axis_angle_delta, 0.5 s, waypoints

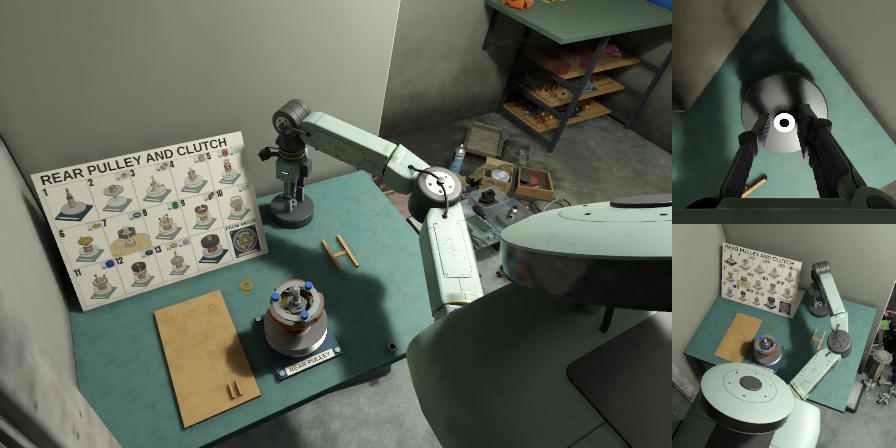R 855 24 903, 0 0 -100, 69 -72 0, 36. Base. Camera 51 379 1699, 60 -37 -71, -46 -88 7

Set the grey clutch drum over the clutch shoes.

position: 0.0 0.0 0.0; rotation: -0.44 0.65 0.62 0.8; gripper: 1.2
base: 0.0 0.0 0.0
